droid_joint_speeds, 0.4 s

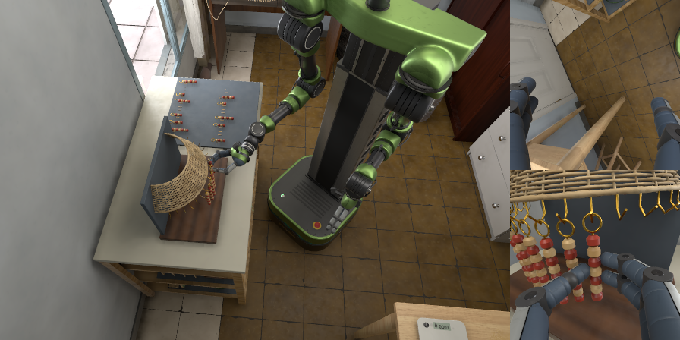R joints 1 -27 114 80 -19 12, 519 -246 128, 92 -38 -10, -38 -92 3, 11, tips 0 -14 144, 12 15 146, -12 14 146. L joints 8 -34 134 0 -108 0, 300 252 22, 52 7 -85, -84 -11 -53, 126, tips 0 75 145, 12 -74 147, -12 -74 146. Torso joints 595. Base. Camera 917 385 1340, -36 -35 -86, -70 71 0

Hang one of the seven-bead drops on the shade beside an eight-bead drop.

[-0.02, -0.02, 0.01, 0.01, 0.02, -0.01, 0.92, 0.000, -0.006, 0.001, 0.000, 0.002, 0.002, 0.000, 0.003, 0.003, 0.00, 0.00, 0.00, 0.00, 0.00, 0.00, 0.00, 0.000, 0.000, 0.000, 0.000, 0.000, 0.000, 0.000, 0.000, 0.000, 0.000, 0.000, 0.000, 0.000]
